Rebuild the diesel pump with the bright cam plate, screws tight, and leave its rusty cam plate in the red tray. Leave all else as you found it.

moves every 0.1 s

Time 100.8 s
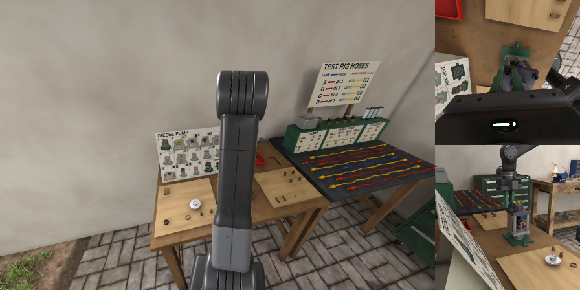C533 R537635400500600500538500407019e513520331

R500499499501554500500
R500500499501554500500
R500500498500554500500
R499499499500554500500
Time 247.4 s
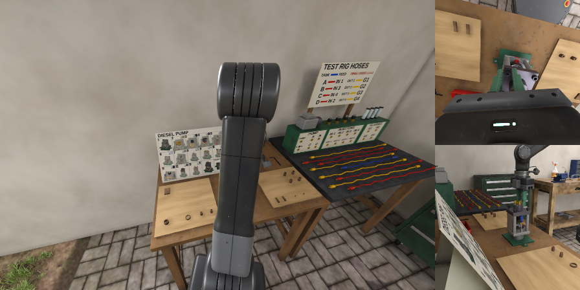C534 R540640382500600500419500441019e513521317

R499499499500447500500
R500500500500446500500
R500500500500446500500
R500500499500447500500
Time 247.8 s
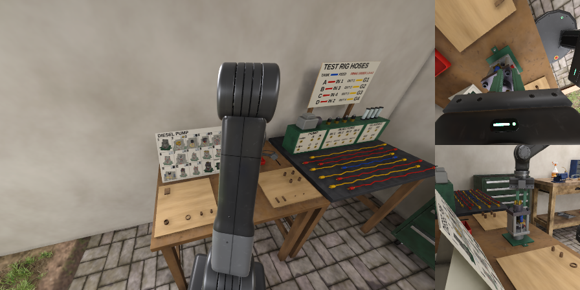C534 R540640382500600500479500402019e513521317

R500499499500446500500
R500499499500446500500
R500499499500446500500
R499500499500446500500
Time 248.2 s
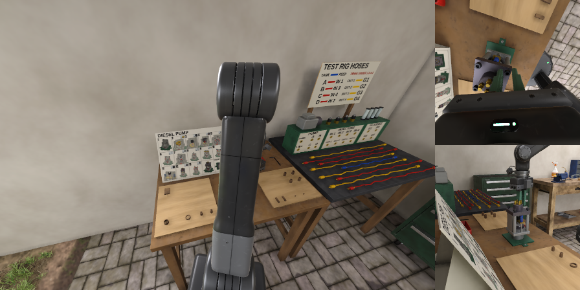C533 R541634385500600500566500425019e514516320

R499500499500447500500
R500499499500447500500
R500499500500446500500
R500500500500446500500
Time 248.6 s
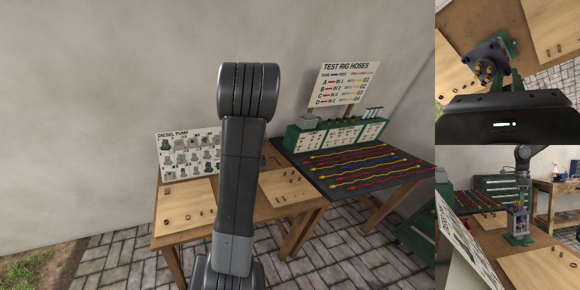C533 R541634385500600500600500497019e514516320

R500500499500446500500
R500499499500446500500
R500499499500446500500
R500500499500447500500
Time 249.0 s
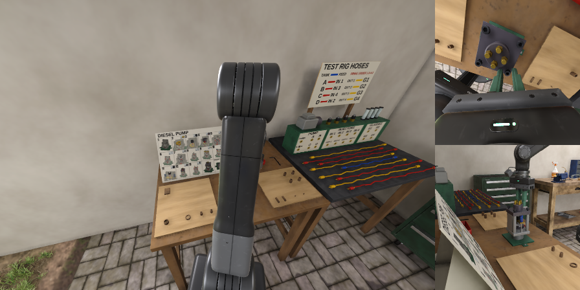C533 R541634385500600500576500565019e514516320

R500500499500447500500
R499499499500446500500
R499499499500446500500
R500500500501446500500
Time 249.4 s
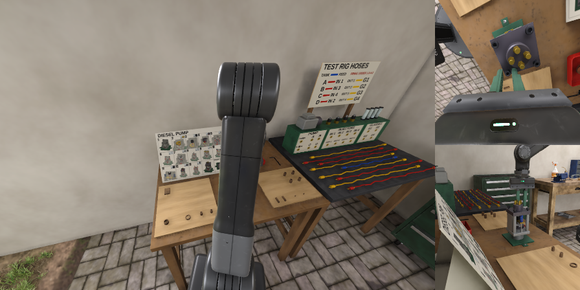C533 R541634385500600500494500600019e514516320

R500500500501446500500
R500499499500446500500
R500499499500446500500
R500500499500459500500
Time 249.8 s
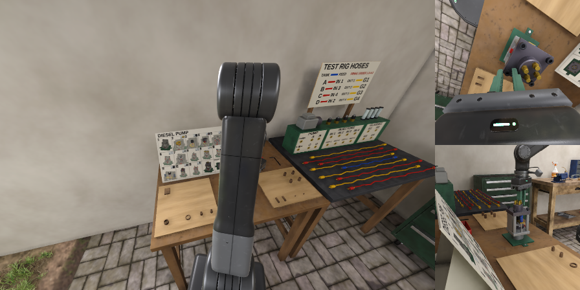C533 R541634385500600500424500564019e514516320

R500500499500481500500
hold
hold
R499499499500500500481
hold
